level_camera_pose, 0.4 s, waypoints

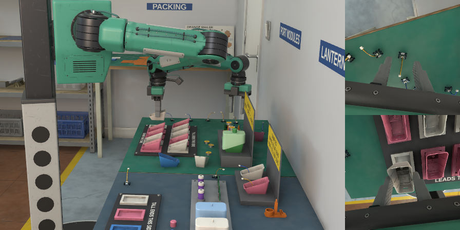R -56 505 1854, 0 100 6, -5 6 -100, 38. L 289 523 1962, 0 100 0, 87 0 -49, 40. Base. Camera 1382, 0 27 96, 100 -1 0
R486626714500600506495506400038 L572631740500600500587500451040 B500500500

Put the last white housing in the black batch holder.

R486636713501600507495507400036 L572639740500600500587500451020
